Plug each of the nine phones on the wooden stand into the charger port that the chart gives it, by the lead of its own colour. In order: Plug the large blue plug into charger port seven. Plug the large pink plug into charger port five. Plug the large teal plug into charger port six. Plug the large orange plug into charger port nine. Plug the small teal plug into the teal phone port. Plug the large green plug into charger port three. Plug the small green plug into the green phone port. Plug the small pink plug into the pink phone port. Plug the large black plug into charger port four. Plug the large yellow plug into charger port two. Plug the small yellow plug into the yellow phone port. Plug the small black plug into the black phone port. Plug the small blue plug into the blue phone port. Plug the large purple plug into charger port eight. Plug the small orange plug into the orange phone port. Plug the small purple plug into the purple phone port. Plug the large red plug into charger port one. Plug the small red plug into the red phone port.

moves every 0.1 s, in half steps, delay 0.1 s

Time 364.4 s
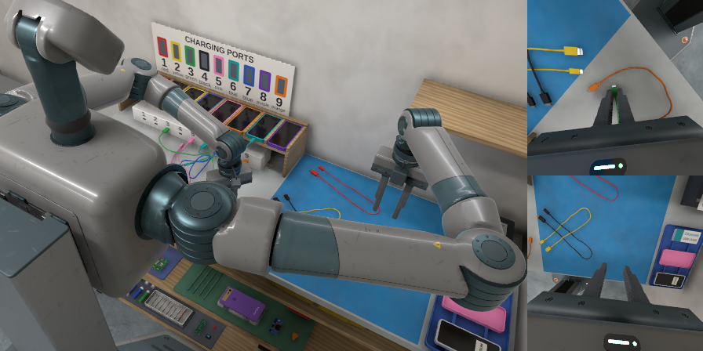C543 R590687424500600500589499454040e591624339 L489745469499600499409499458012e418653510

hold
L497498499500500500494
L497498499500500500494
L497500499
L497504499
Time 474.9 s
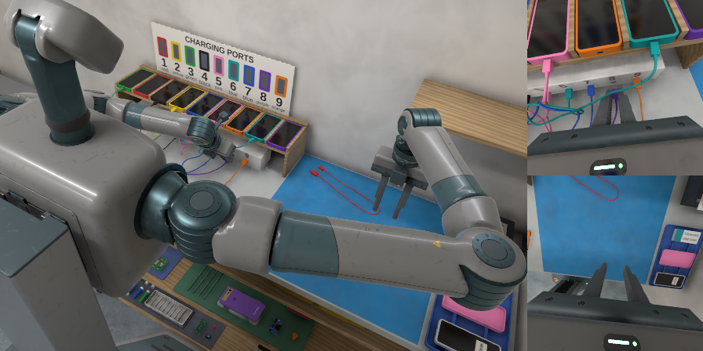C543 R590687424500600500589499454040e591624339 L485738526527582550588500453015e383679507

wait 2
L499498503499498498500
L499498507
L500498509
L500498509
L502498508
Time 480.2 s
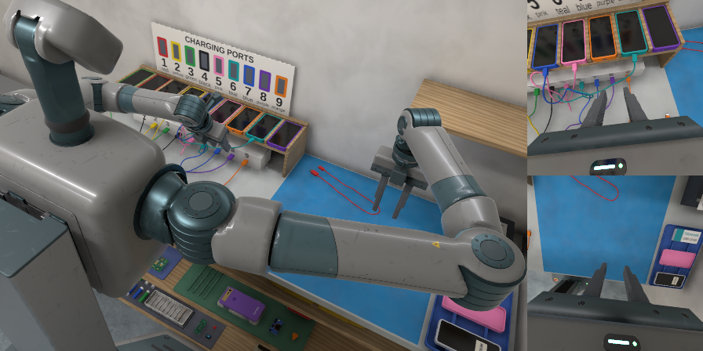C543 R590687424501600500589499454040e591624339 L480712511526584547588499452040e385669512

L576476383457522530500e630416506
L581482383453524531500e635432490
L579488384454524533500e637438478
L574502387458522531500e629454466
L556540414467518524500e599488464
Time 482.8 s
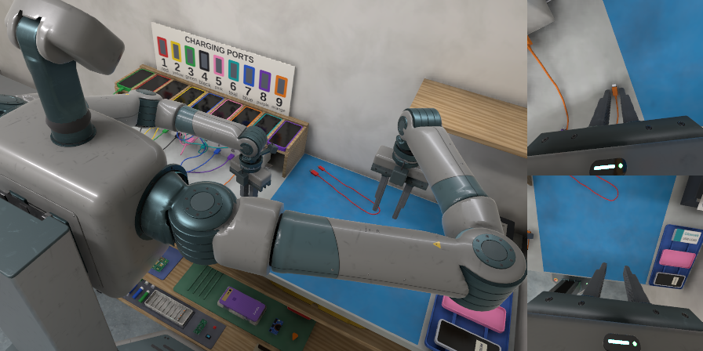C543 R590687424500600500589499454040e591624339 L504745475500600499576500434021e423672501

L497498499
L497498499500500500490
hold
hold
hold
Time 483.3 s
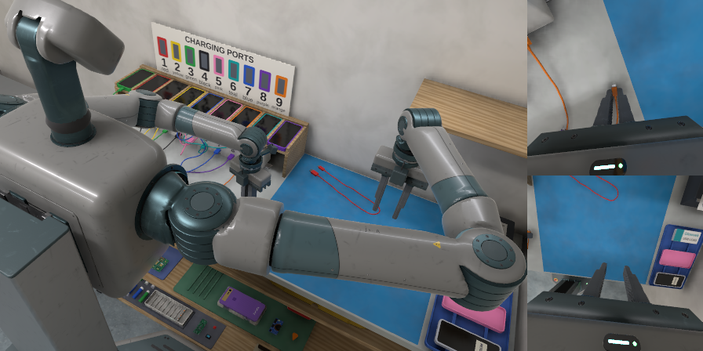C543 R590687424500600500589499454040e591624339 L504745475500600500576500434012e423672501

hold
L497502499
L497504499
L497506499
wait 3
L497504499500500500494
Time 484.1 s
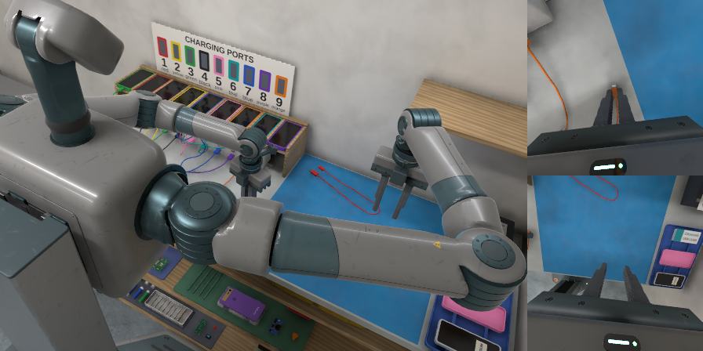C543 R590687424500600500589499454040e591624339 L504745475500600500575500434012e423673500

L497502499500500500494
L497502499500500500494
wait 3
L497478499e503484505
L496448500e503468514
L490402503500498500500e499450523
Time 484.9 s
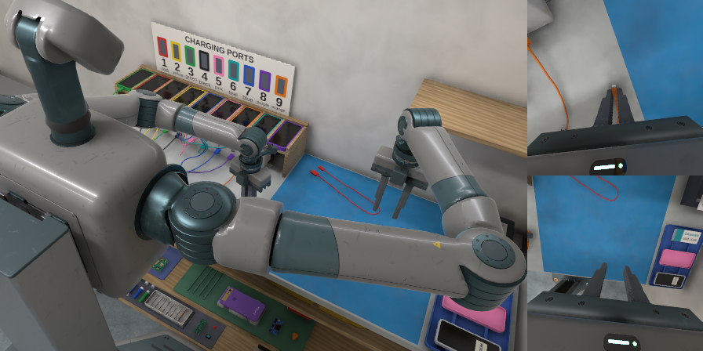C543 R590687424500600500589499454040e591624339 L504744475500600500576500434011e423672501

L481370508500496500500e493436531
L474350511500494500500e491424534
L464348517500494500500e485418535
L442362528498490501500e461422541
L414384543498486501500e431410550
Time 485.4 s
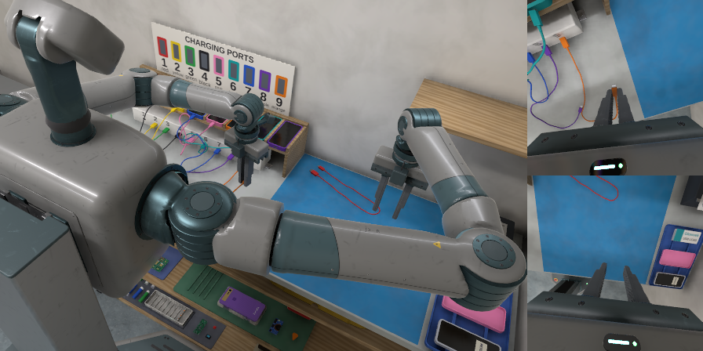C543 R590687424500600500589499454040e591624339 L499716477501600500578500437011e421658507

L387424560498482501500e392430552
L371458572499480503500e372454545
L380488590499478503500
L405500607499480503500
L451508621500486500500
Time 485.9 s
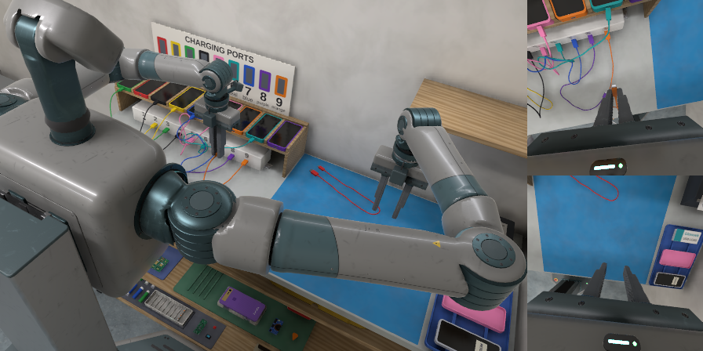C543 R590686424500600500589499454040e591624339 L476704492500600500586500448011e398646517

L496512626500492500500
L531514624
L547516620503498501500
L550526607
L546536591
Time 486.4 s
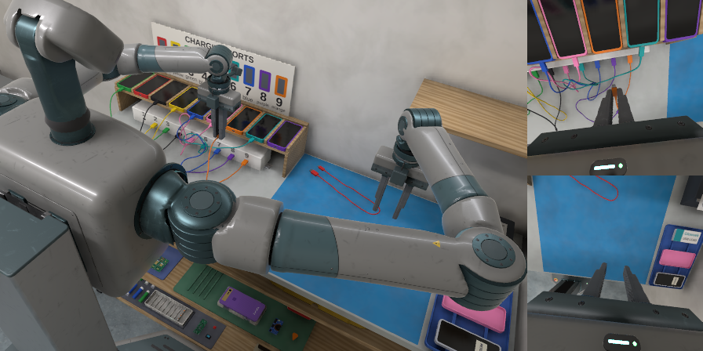C543 R590687424500600500589499454040e591624338 L479707519499600498588500453011e392645518

L532544565e543512491
L518544538e523514492
L507532517
L503518505
hold
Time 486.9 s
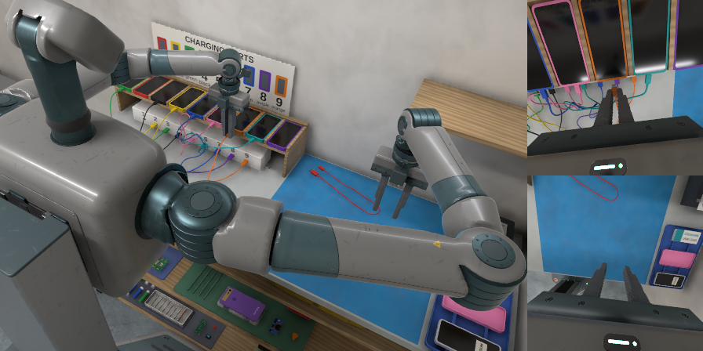C543 R590687424500600500589499454040e591624338 L484715530500600500588500453011e400647517

hold
L497500499
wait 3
L497498504
L499498507
L500498509
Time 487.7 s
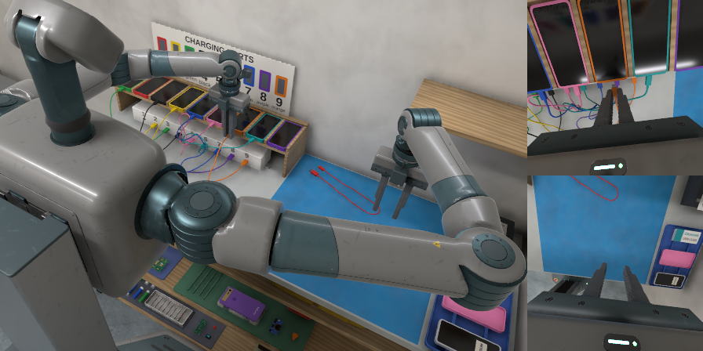C543 R590687424500600500589499454040e591624338 L484716530500600500588500453011e400648517

L502496508
L502496508502498499500
L502498508
L502498508
L503498510
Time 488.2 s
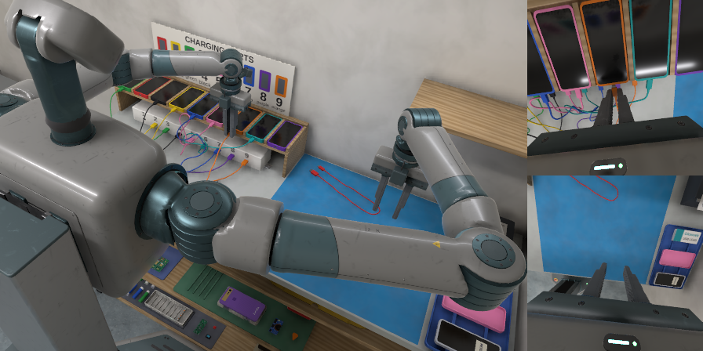C543 R590687424500600500589499454040e591624338 L485716532500600500589500454011e401648516

L505498513
L507498517
L506498520
L508498519
L508498519503500496500
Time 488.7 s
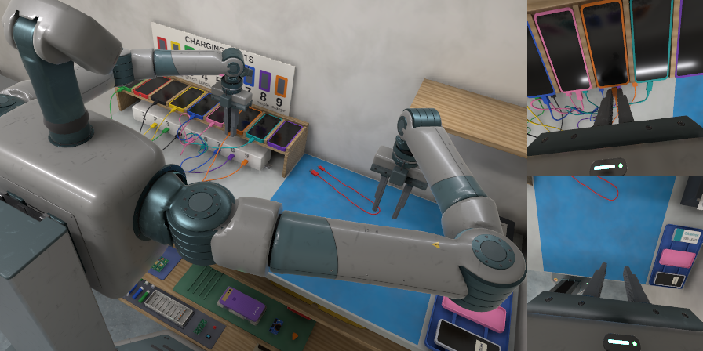C543 R590686423501600500589499454040e591624339 L486716533499600499589500453011e403648516

L505498513
hold
hold
hold
L501498506
L498498501505500497512
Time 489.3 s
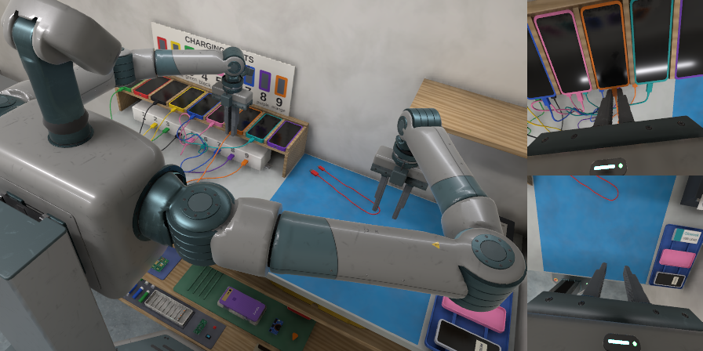C543 R590687423501600500589499454040e591624339 L486716534499600498588500453011e404648516

hold
hold
hold
hold
hold
